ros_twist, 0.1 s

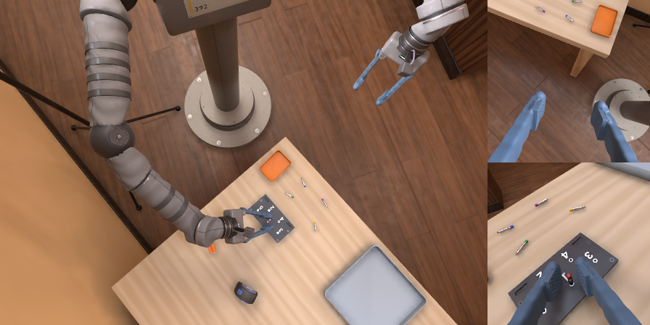R 702 -48 44, 19 76 -62, 97 -25 0, 18. L 441 328 246, 24 -34 -91, -82 -57 0, 60. Camera 637 -111 1053, -14 5 -99, 32 95 0

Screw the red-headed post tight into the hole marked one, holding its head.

right_twist: {linear: {x: -0.003, y: 0.000, z: -0.002}, angular: {x: 0.00, y: 0.00, z: 0.00}}
right_gripper: {position: 0.018}
left_twist: {linear: {x: 0.000, y: 0.000, z: 0.000}, angular: {x: 0.00, y: 0.00, z: 0.00}}
left_gripper: {position: 0.060}
